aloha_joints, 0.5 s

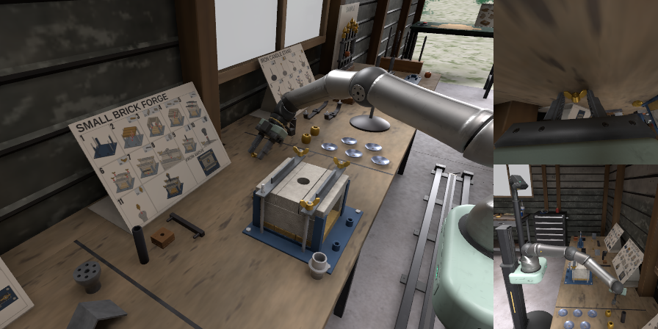R joints 24 77 -10 43 57 76 62, 728 -181 16, 26 66 -71, -93 37 0, 43. Torso joints 517. Base. Camera 243 661 556, 45 -73 -52, -85 -53 0
[0.419, 1.340, -0.168, 0.756, 0.990, 1.326, 1.085, 0.39, 0.517, 0.000, 0.000, 0.000]

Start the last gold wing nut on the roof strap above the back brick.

[0.342, 1.185, -0.210, 0.971, 0.948, 1.229, 1.063, 0.30, 0.517, 0.000, 0.000, 0.000]
